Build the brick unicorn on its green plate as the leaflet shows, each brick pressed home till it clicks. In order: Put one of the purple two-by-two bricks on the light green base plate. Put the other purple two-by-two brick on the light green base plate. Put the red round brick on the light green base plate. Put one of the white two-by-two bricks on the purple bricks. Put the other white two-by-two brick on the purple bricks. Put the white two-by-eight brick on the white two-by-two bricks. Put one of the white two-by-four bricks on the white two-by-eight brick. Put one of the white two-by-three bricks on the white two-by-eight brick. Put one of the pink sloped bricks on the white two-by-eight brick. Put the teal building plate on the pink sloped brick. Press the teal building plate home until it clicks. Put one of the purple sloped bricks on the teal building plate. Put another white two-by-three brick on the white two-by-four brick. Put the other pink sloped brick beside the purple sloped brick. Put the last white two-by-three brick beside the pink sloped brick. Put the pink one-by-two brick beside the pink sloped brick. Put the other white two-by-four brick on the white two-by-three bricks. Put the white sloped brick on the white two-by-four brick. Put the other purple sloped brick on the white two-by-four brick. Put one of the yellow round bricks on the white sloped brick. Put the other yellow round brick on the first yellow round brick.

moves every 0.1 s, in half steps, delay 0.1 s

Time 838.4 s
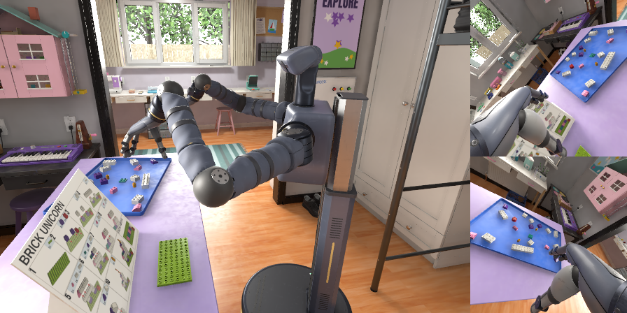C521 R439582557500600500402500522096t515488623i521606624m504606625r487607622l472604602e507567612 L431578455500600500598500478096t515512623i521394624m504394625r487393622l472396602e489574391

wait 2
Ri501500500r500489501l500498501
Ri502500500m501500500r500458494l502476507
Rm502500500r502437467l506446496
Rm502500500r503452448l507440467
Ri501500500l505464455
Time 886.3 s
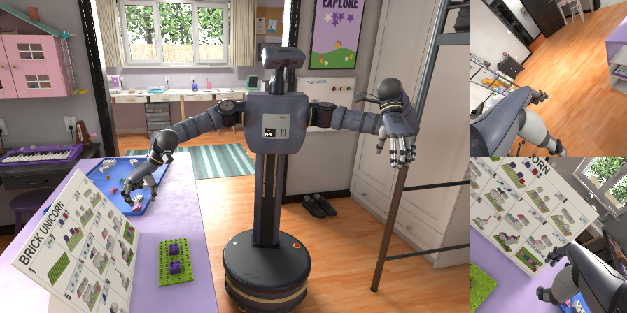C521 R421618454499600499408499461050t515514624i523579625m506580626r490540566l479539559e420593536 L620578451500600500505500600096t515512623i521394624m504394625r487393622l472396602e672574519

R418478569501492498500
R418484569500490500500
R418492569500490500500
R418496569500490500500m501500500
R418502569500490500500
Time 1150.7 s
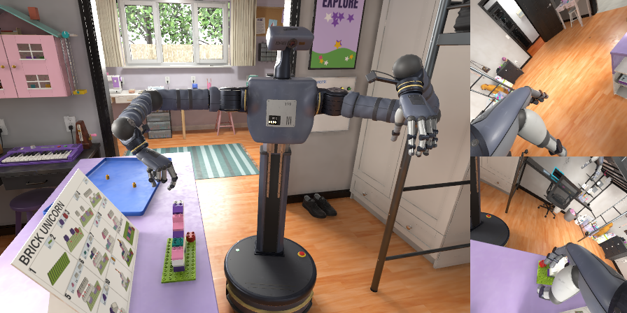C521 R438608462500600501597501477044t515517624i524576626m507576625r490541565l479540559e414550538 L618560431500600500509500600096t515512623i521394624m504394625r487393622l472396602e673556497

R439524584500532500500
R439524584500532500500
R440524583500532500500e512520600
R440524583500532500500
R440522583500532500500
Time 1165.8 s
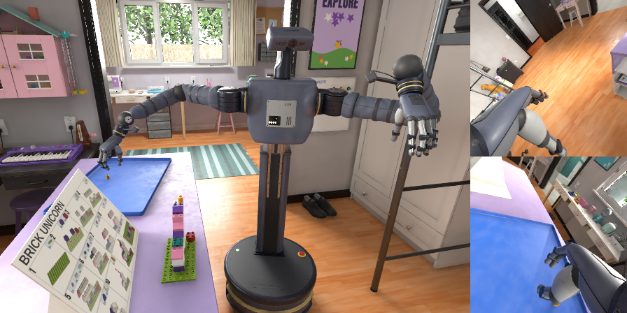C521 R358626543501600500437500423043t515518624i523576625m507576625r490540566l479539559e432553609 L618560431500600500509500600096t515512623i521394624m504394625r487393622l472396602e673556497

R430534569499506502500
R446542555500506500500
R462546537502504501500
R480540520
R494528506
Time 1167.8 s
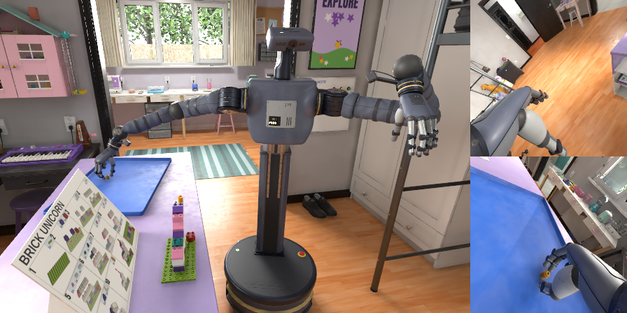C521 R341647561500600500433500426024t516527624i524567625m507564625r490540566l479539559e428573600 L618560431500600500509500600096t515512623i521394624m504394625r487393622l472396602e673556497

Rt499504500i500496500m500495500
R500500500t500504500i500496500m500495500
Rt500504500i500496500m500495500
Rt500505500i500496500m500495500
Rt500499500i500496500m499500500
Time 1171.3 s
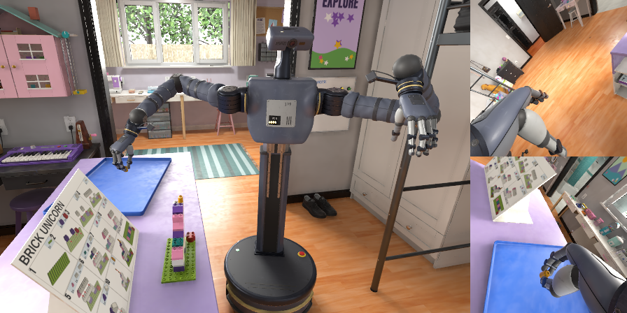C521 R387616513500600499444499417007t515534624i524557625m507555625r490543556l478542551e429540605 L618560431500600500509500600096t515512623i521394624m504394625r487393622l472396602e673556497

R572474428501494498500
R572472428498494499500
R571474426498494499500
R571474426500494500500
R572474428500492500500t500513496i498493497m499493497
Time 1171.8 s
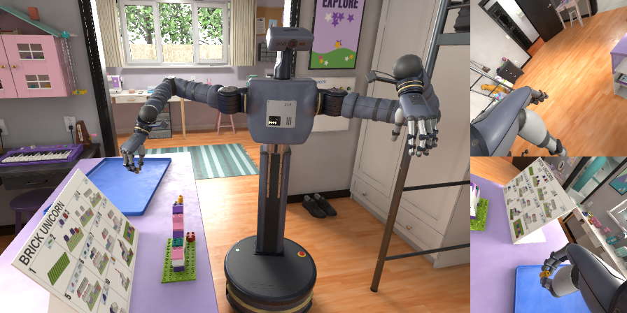C521 R407608493500600499448500414007t515534624i524557625m507555625r490543556l478542551e422542595 L618560431500600500509500600096t515512623i521394624m504394625r487393622l472396602e673556497

R572474428498492499500t500511497m499494497
R572472428498494499500t500510497i499494498
R571472429500494500500
R571474429500494500500m500495498
R572474428500494500500
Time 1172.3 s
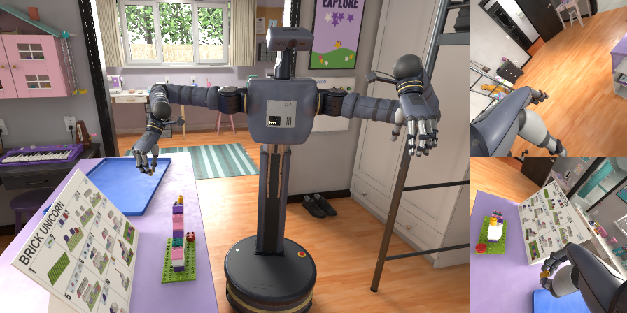C521 R427601473501600499454499411007t515534624i524556625m506555625r490543556l478542551e414547575 L618560431500600500509500600096t515512623i521394624m504394625r487393622l472396602e673556497

R571474426500494500500
R571474426500494500500
R572474428500492500500e504516393
R572478428500492500500e513508394
R571486429498494499500e520504399
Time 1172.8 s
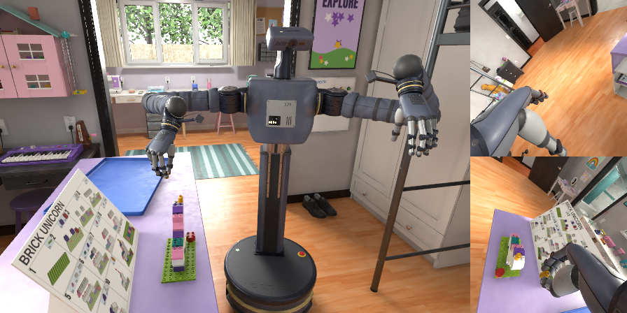C521 R447593452501600499460499408007t515534624i524557625m506555625r490543556l478542551e412554546 L618560431500600500509500600096t515512623i521394624m504394625r487393622l472396602e673556497

R558510442498496499500e521512423
R540532459
R519538481500498500500
R505530496
R501520503t501511497m499494497
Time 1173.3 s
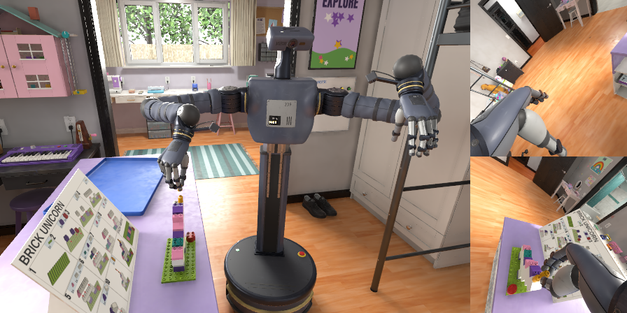C521 R458599440501600499463500407007t515534624i524557625m506555625r490543556l478542551e417557528 L618561431500600500509500600096t515512623i521394624m504394625r487393622l472396602e673556497

R501512503
R500506500
R500504500
hold
hold
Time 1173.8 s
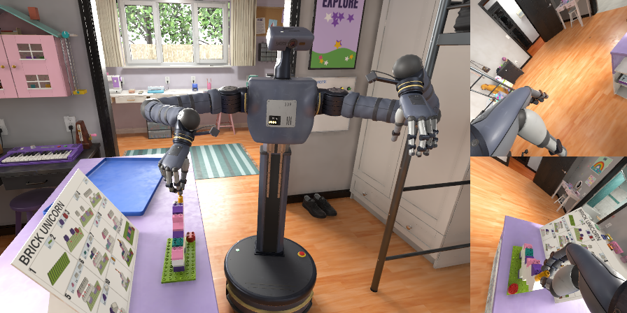C521 R458601441501600499463499407007t515534624i524557625m506555625r490543556l478542551e417558528 L618561431500600500509500600096t515512623i521394624m504394625r487393622l472396602e673556497

hold
R500502500
R500506500
R500508500
R500506500
hold
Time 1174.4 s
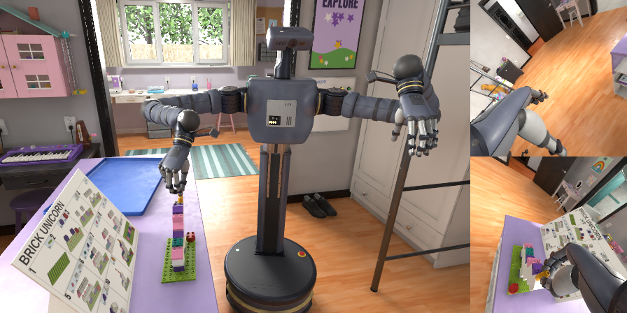C521 R458603441501600499463499407007t515534624i524557625m506555625r490543556l478542551e417558528 L618560431500600500509500600096t515512623i521394624m504394625r487393622l472396602e673556497

hold
R500500500
hold
hold
R499500502501500503500
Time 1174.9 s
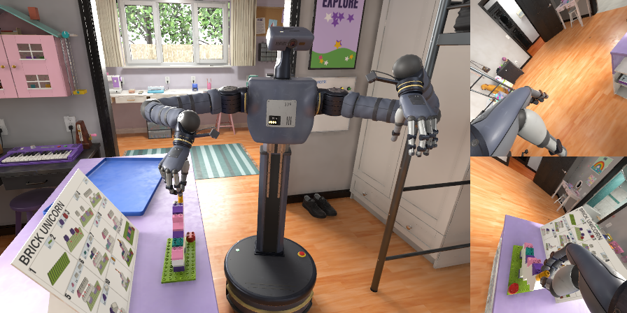C521 R458603441501600499463499407007t515534624i524557625m506555625r490543556l478542551e417558528 L618560431500600500509500600096t515512623i521394624m504394625r487393622l472396602e673556497

R500498500
hold
R502500501
R502502501
R498502499
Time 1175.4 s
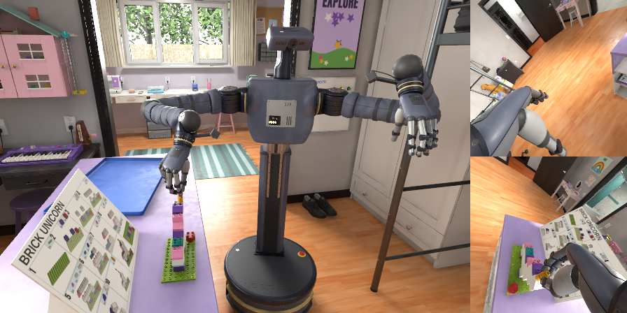C521 R458603441500600499463499407007t515534624i524557625m506555625r490543556l478542551e417558528 L618560431500600500509500600096t515512623i521394624m504394625r487393622l472396602e673556497

hold
R497502501
hold
R501502503
hold
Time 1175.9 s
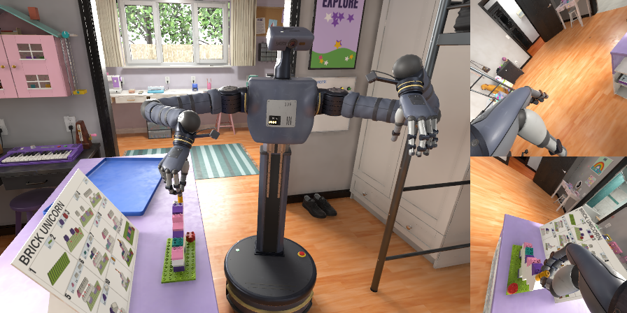C521 R458603441500600499463499407007t515534624i524557625m506555625r490543556l478542551e417558528 L618560431500600500509500600096t515512623i521394624m504394625r487393622l472396602e673556497

R500504500
R501508498
R501510498t501512496i498493497
R500510500t501514496i498492497m500494497
R500510500t501516495i498491497m500493497
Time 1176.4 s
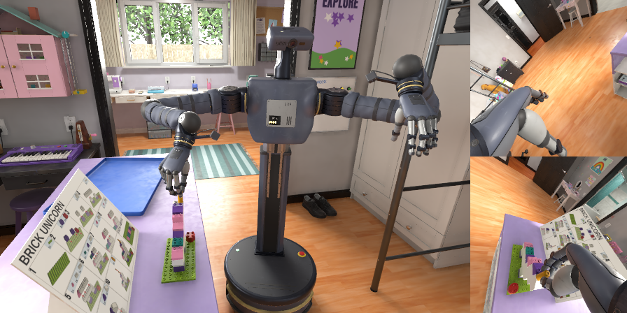C521 R458604441500600499463499407007t515534624i524556625m505555625r490543556l478542551e417559528 L618560431500600500509500600096t515512623i521394624m504394625r487393622l472396602e673556497

hold
hold
R501504498
R500500500
hold
hold
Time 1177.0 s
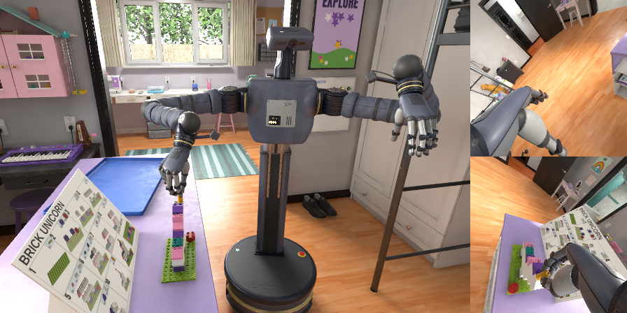C521 R458604441500600499463499407006t515534624i524556625m506555625r490543556l478542551e417559528 L618561431500600500509500600096t515512623i521394624m504394625r487393622l472396602e673556497

hold
R500500500t500508498i499496498m500496498
R500498500t500499500i500499500m500499500
Rt500499500i500501500m500501500
Rt500498500i500503500m500503500
R500496500t500497500i500504500m500504500
R500490500t500493500i500509500m500511500r500499502l500499501
R500474500t500485500i500516500m500518500r500497503l501498505
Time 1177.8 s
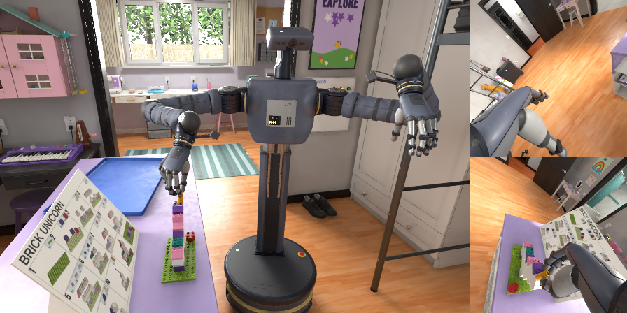C521 R458603441500600499463499407015t515530625i525560625m506559625r490543556l478542551e417559528 L618560431500600500509500600096t515512623i521394624m504394625r487393622l472396602e673556497

R502454501t500485500i499518500m500518500r500498506l500499503
R510430511t500490500m500512500r500499504l501498505
R519412526
R533416545r500500502l501499504e498470499
R542428560r500500502l500500502e501472498
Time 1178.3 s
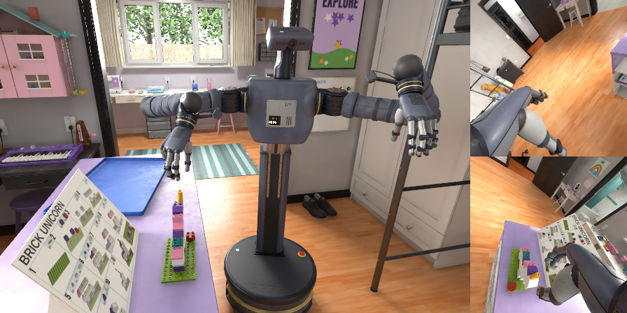C521 R461586445500600499463499407050t515514625i524580625m506579625r490540562l479539557e417555527 L618560431500600500509500600096t515512623i521394624m504394625r487393622l472396602e673556497

R541442559r500500502e502478497
R535454549r500500502l500500501e504482493
R526468533r500500502e502488494
R516482520e504490493
R508488510
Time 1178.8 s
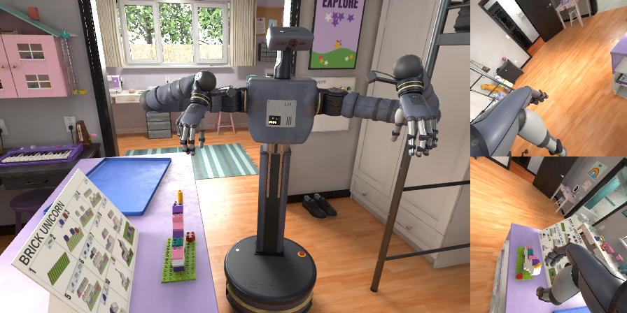C521 R470573457500600499463499407051t515514625i524580625m506579625r490540566l479539560e417549527 L618561431500600500509500600096t515512623i521394624m504394625r487393622l472396602e673556497

R505494508
hold
hold
hold
hold
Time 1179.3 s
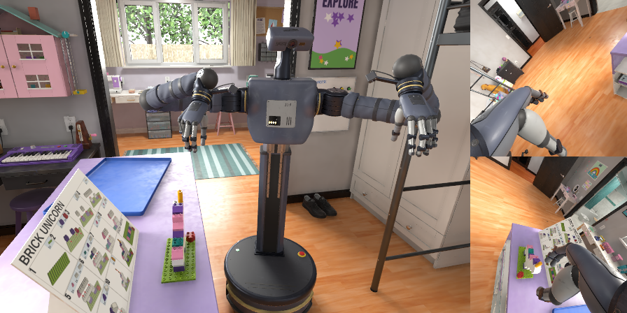C521 R471572459500600499463499407051t515514625i524580625m506579625r490540566l479539560e417548526 L618560431500600500509500600096t515512623i521394624m504394625r487393622l472396602e673556497

hold
hold
hold
hold
hold
